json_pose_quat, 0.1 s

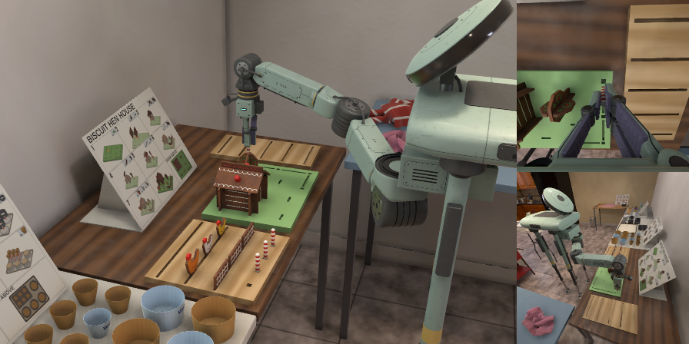R 750 -380 107, 0 1 -100, 3 -100 -1, 6. Base. Camera 116 1370 926, 29 -85 -45, -95 -33 1
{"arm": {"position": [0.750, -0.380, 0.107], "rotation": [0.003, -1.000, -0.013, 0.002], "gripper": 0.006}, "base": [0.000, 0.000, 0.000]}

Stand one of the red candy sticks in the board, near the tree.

{"arm": {"position": [0.752, -0.381, 0.078], "rotation": [0.001, -1.000, -0.013, 0.000], "gripper": 0.005}}
